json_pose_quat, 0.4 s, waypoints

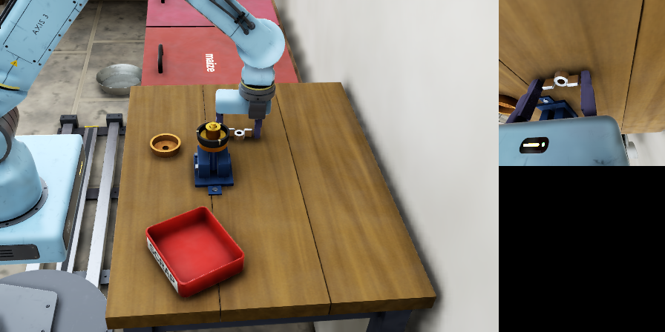R 558 49 16, -1 0 -100, 100 -7 -1, 63. Camera 431 -836 666, 10 76 -64, 99 -10 4
{"arm": {"position": [0.558, 0.049, 0.016], "rotation": [0.004, -0.730, -0.684, 0.001], "gripper": 0.063}}

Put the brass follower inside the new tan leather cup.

{"arm": {"position": [0.558, 0.049, 0.029]}}
